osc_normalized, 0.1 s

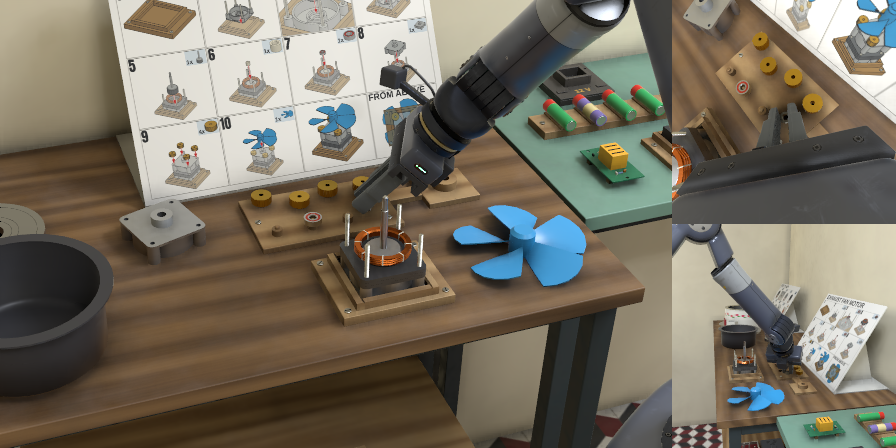R 604 -157 24, 56 31 -77, 50 -87 1, 13. Base. Camera -61 797 772, 49 -66 -56, -80 -60 1

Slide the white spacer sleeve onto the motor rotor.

[-0.010, 0.013, 0.089, 0.000, -0.001, -0.028, 1.00, 0.000, 0.000, 0.000]
